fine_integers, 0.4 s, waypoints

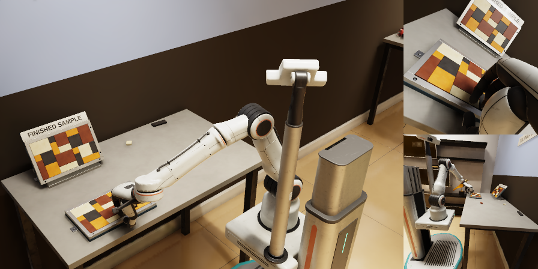R 347 541 876, 13 -1 -99, 99 -9 13, 8, tips 24 46 154, 25 87 157, 9 62 100, -14 58 89, -31 57 80. Base. Camera -754 1153 1982, 64 -57 -52, -66 -75 2
34733,54054,87578,22519,20476,1339,798,2405,4564,15409,2529,8739,15680,898,6244,10036,-1421,5755,8860,-3091,5671,7980,0,0,0

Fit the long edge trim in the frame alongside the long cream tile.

33915,54166,87700,23029,20935,399,809,2417,4608,15387,2614,8746,15691,899,6159,10548,-1423,5726,9415,-3017,5672,8262,-2,-35,-4
